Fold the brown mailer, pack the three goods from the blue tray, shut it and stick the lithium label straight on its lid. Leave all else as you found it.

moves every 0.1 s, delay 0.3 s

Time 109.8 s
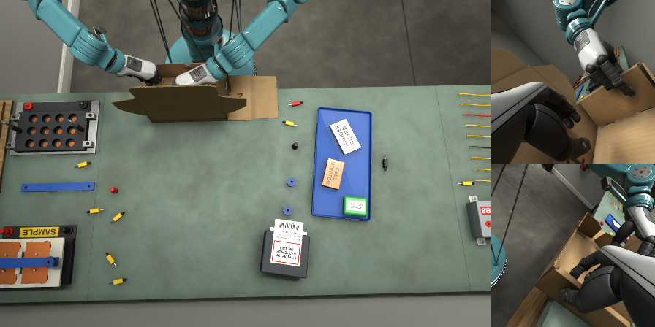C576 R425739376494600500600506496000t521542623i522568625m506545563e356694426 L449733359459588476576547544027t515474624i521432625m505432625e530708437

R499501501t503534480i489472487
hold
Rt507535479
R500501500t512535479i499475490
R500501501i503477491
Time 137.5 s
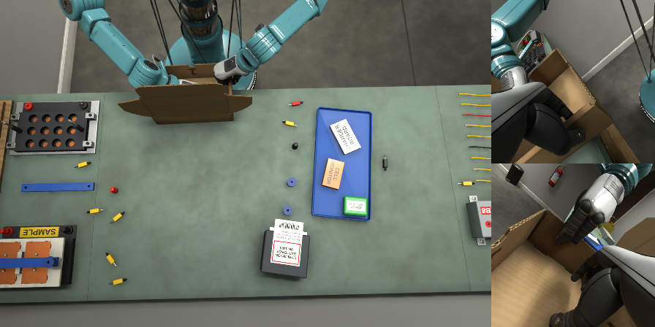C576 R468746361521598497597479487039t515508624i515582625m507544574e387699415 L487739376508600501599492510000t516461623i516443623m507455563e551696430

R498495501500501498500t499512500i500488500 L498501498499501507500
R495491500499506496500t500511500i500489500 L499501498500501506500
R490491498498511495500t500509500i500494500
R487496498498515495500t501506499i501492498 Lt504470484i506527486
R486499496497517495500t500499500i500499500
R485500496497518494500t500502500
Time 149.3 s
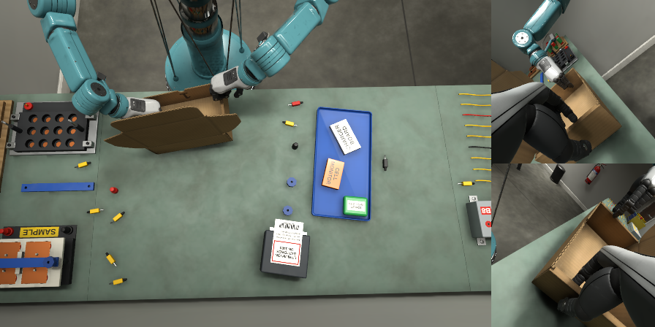C576 R429744348499600499600501509002t514530625i517549623m507546562e375687405 L486720356500600500599500515021t516478624i515428625m507456574e545687415

hold
R499508502
R499509502
R499511502
R499511502
Li500501500
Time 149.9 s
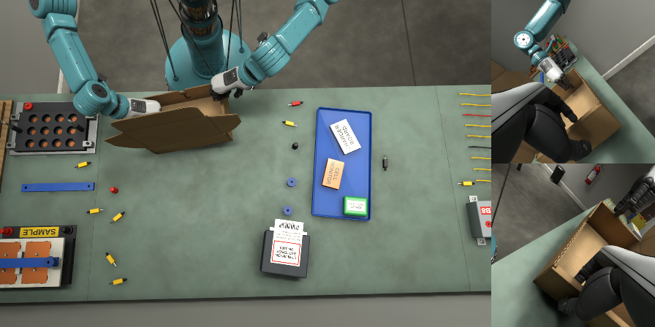C576 R429745348500600499600500509002t514530625i517550624m507546563e376687405 L486719356500600500599500515021t516478624i515428625m507456574e545687415

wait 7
R499504501t501507499i500497499 Li500502500
R499500501t500501500i500499500m500500501
R499497501t500499500i500501500
R499494501t500499500i500501500
R500491501t501499500i500503500m500500499 Li500499500
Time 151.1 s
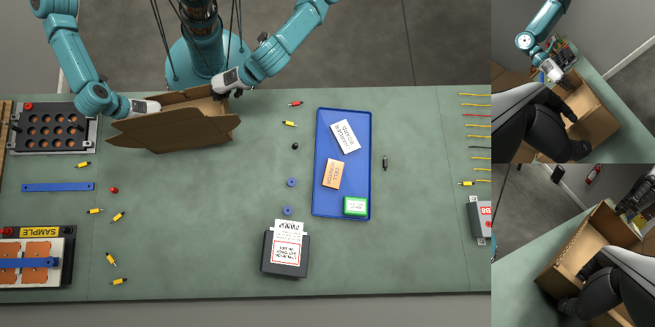C576 R429746348499600499600501509002t514530625i517550624m507546563e376687405 L486720356500600500599500515021t516478624i515428625m507456574e545687415

R500490500t500499499i499504500
R500491500t500495499i499513501m500500502
R500491500t500494498i499516501m500497506
R501490500t500494498i499514501m500498506
R500488500t500498500m500498508
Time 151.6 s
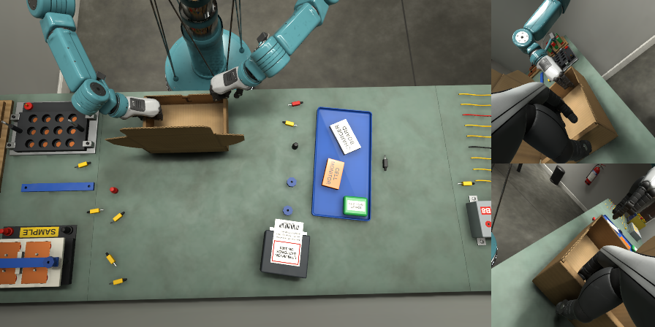C576 R429743349500600500600500509010t515524625i517553624m507546564e374687406 L486720355500600500599500515020t516478624i515429625m507456574e545687415

R500486500t500502500i499504500
R500483500t500505501
R500478500
R500472500
R500466500t500501500
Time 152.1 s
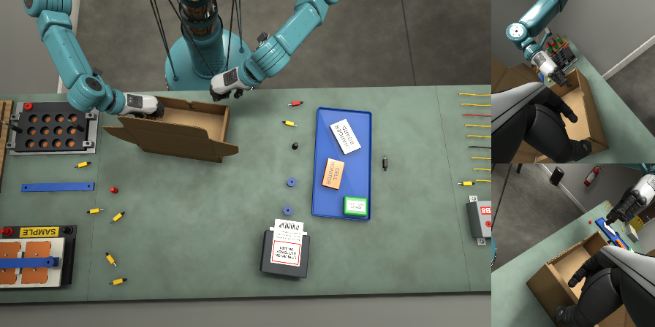C576 R429737349500600500600500509022t515519624i515569625m507543573e373685405 L486720355500600500599500515020t516478624i515428625m507456574e545687415

R500466500
R500477500
hold
hold
hold
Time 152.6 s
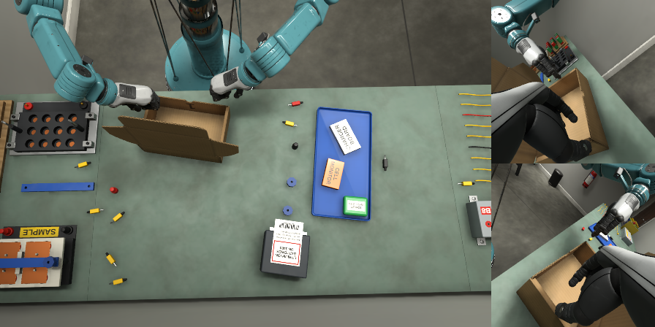C576 R429722348500600500600500509018t515523624i515571625m507543574e370681403 L486720355500600500599500515020t516478624i515428625m507456574e545687415

R500500500 Lt500501500i500498500
Lt499508502i500490502m499500511
Lt499520502i502480502m498486535
Lt500529500i503475500m497464547
Lt500526497i504478497m498442538
Li504485497m500456518
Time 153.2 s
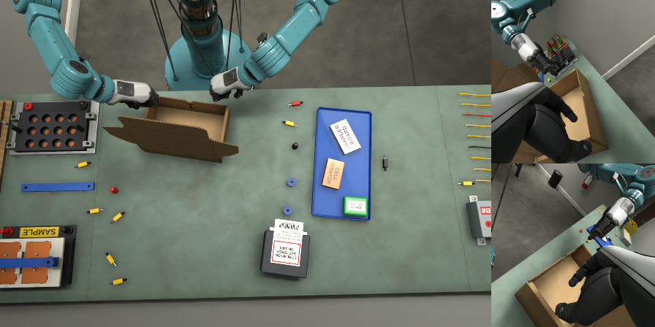C576 R429720349500600500600500509019t515523624i515571625m507543574e369681403 L486720355500600500599500515028t515482625i515422627m506457581e545687415

Lm501474502
Lm500487499
Lm500492499
hold
hold
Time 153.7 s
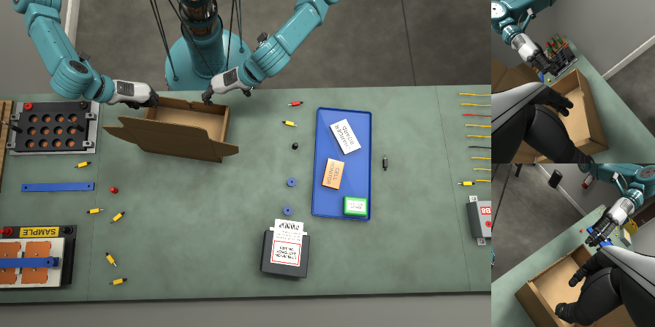C576 R429720349500600500600500509019t515523624i515571625m507543574e369681403 L486720355500600500599500515096t515511623i520396625m504402626e545687415

hold
Rt500495501i500507502m499500507
Rt500483502i500519502m498507526
Rt500472500i502525500m497532545
Rt500471497i505527497m497555542
Rt500479497i506518497m498549525
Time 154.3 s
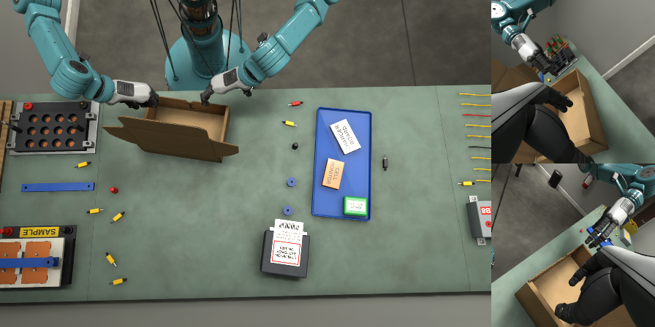C576 R429720349500600500600500509028t515518626i515579627m506543583e369681403 L486720355500600500599500515096t515512623i521394624m504394625e545687415

Rm502534507
Rm501517500
hold
hold
hold
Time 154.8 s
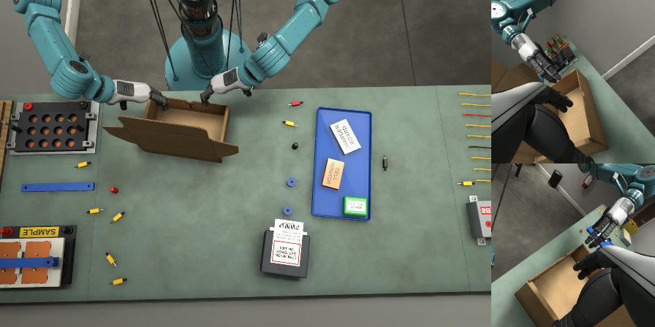C576 R429720349500600500600500509096t515488623i521605624m504600626e369681403 L486720355500600500599500515096t515512623i521394624m504394625e545687415

R491497504498507497500 L508502501500492500500t500493501i500507501m500503500
R481494509496514494500 L517503503500485501500t500487501i500512501m500509500
R475493512495517492500 L521504504499481501500t500485501i500515501m500512500
R476492512495517492500 L521503504499481500500t500487500i500512500m500512500
R477493512496517492500 L521504503500481500500t500487500i500512500m500512500
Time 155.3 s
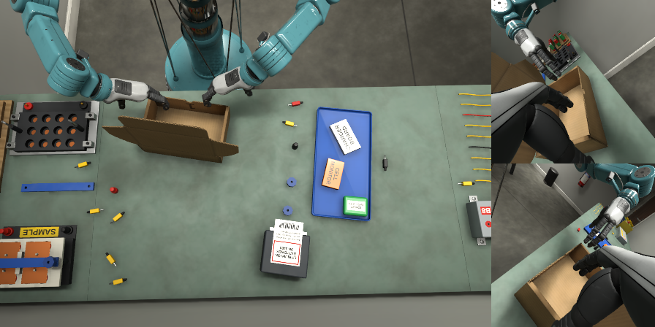C576 R427719349502600498600498503096t515488623i521605624m504607625e367681404 L488720355500600500598500522096t515508624i521398625m504395625e546687416

R477493512496517492500 L521505503500482500500t500486500i500512500m500512500
R477494512495517492500e469501537 L521504503499482500500t500486500i500512500m500512500
R477493512495517492500 L521504504499481500500t500488500i500512500m500512500
R477493512495517492500 L520504504500481500500t500491500i500507500m500512500
R477494511496518492500 L520505503500481501500t500498500i500505500m500511500
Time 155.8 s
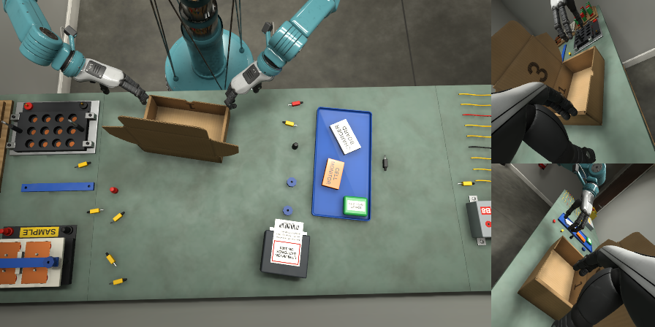C576 R414714356515598485594481470096t515488623i521605624m504607625e346686426 L500722358500600499583501556051t515485624i521421625m504416625e557691429

R477494511496518493500 L521505503499482500500t500498500i500503500m500505500
R477494512495517493500 L521504503499482500500m500501500
R478493512495516493500 L521504504500481500500t501486497i500509498m500503499
R478493512495517492500 L520504503500481500500t500498500i500501500m500501500
R478494512495517492500 L521505503500481500500t501490498i500507499m500505499
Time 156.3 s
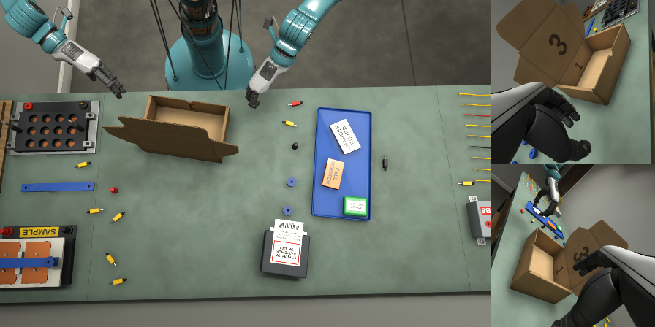C576 R403711361521594473578467447096t515488623i521605624m504607625e336685442 L509724359500600498562502578033t515477624i521430625m504429625e561692437

R478495512496517492500e504507542 L521505503500481500500t500506501i501496501m500500501
R478494512496517493500 L521504504499481500500
R478494512495518493500 L521504504499482500500
R478494512495518493500 L521504504500482500500i500498500m500499500
R479495511496516493500 L520505503500481500500
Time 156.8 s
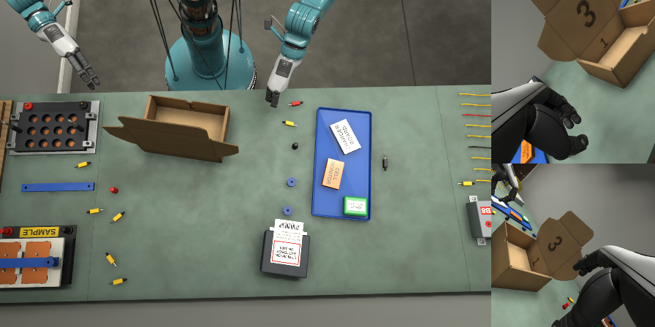C576 R391707367524587457551451429096t515488623i521605624m504607625e333684467 L521727361500600497529503596025t515473624i521432625m504432625e563694447

R486497507498510496500 L520505503500481500500
R495499502499504499500 L520504503500481500500
L520504503500481500500
R501501500500500500500 L519504502499483499500
L512503502500489500500
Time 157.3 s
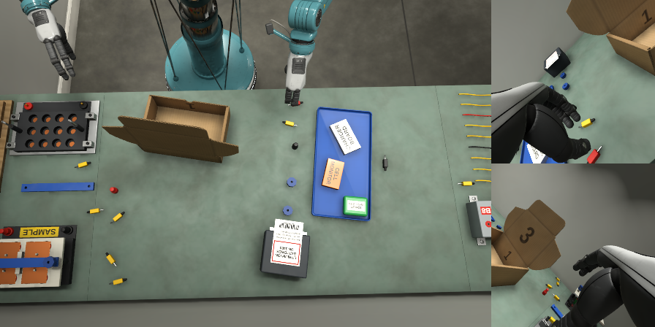C576 R383704371521582447530443424096t515488623i521605624m504607625e342690481 L531729363500600497499503600030t515476624i521431625m504431625e562696452

R500500500 L505501501500496500500
hold
hold
hold
hold
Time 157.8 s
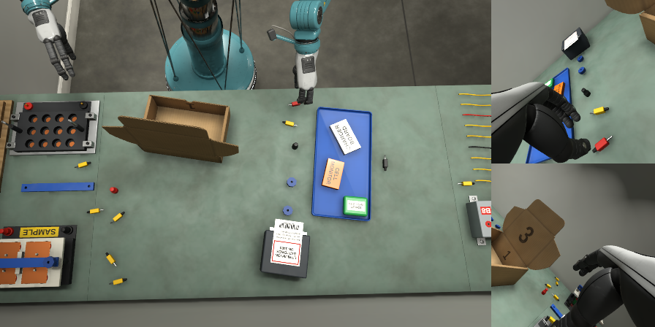C576 R383704371521582447530443424096t515488623i521605624m504607625e342691482 L537730364500600496479504598030t515476624i521431625m504431625e560698455

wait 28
L500514500
L500528500
L499535501
L499532500
L499525501
L500517500500501500500
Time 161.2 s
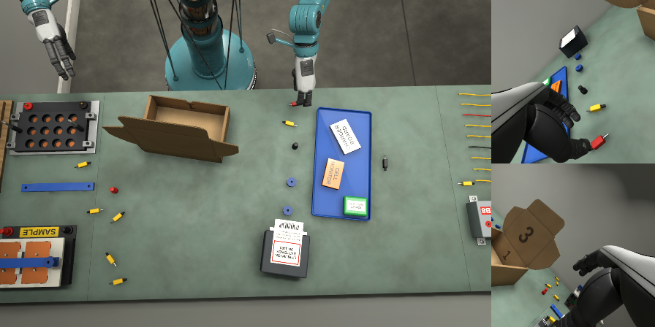C576 R383704371521582447530443424096t515488623i521605624m504607625e342691482 L537737364501600497479503598030t515476624i521431625m504431625e558700457

L500512500
L500510500
L500506500
hold
hold
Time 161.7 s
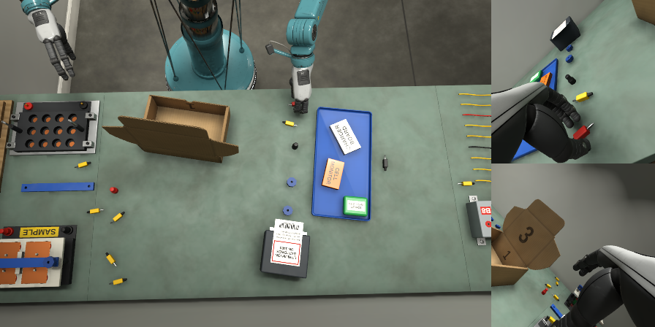C576 R383704371521582447530443424096t515488623i521605624m504607625e342691482 L537748364501600497480503598030t515476624i521431625m504431625e556702459

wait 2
Lt500499500i500501500m500502500
Lt500495500i500504500m500505500
Lm500505500
Li500504500m500505500
Lt500495500i500504500m500505500
Li500504500m500505500
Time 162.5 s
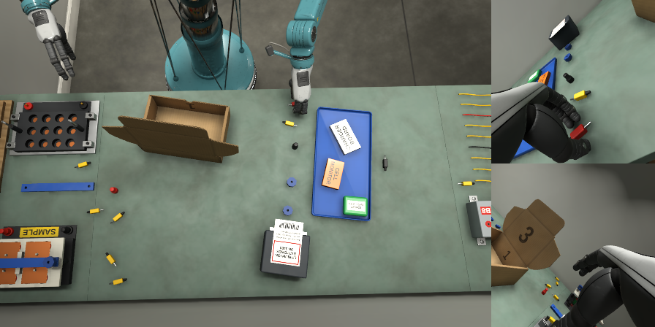C576 R383704371521582447530443424096t515488623i521605624m504607625e342691482 L537749364500600497480503598028t515476624i521432625m504433625e555702459

Lt500495500i500504500m500505500
Lt500495500i500505500m500506500
Lt500494500i500505500m500506500
Lt500494500i500505500m500506500
Lt500493499i500505500m500506499
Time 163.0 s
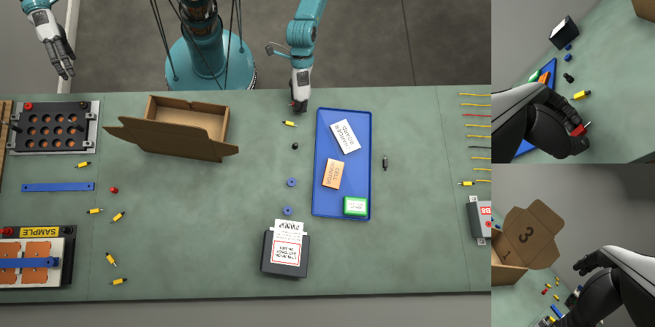C576 R383704371521582447530443424096t515488623i521605624m504607625e342691482 L537748364500600497480503598017t515471625i521438625m504440626e555702459

Lt500497499i500502500m500501499
Lt500492498i500502499m500502499
Lt501488496i499505497m500503498
Lt501485495i499507497m500505498
hold
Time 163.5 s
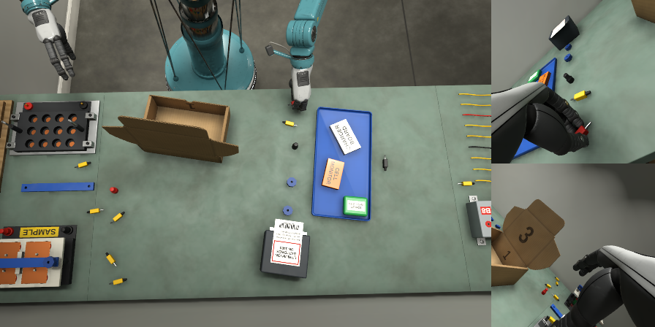C576 R383704371521582447530443424096t515488623i521605624m504607625e342691482 L537748364500600497480503598009t515469625i521443626m504446626e555702459

hold
Lt501487496
hold
L500496500
L499490500
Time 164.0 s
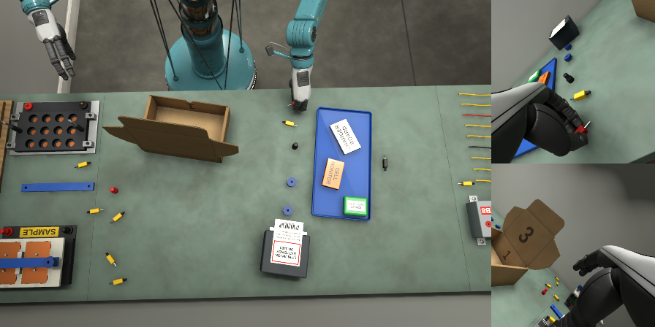C576 R383704371521582447530443424096t515488623i521605624m504607625e342691482 L537749364501600497480503598007t515467624i521443625m504446626e555702459

L493488500
L485491500
L476495499
L471498498500501500500
L469500499
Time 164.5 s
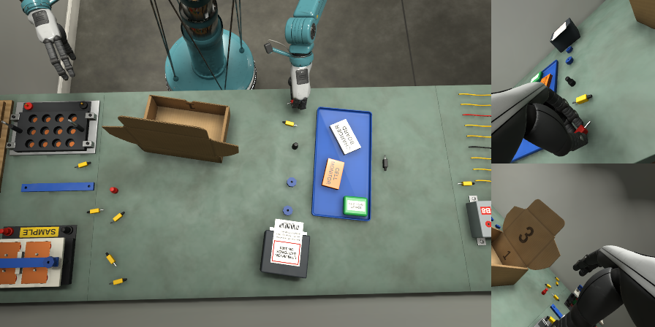C576 R383704371521582447530443424096t515488623i521605624m504607625e342691482 L535745364500600497480503598007t515467624i521443625m504446626e556702458

L469501499500501500500
L477503499
L487507499
L495510500t500487497m501506497
L498511500
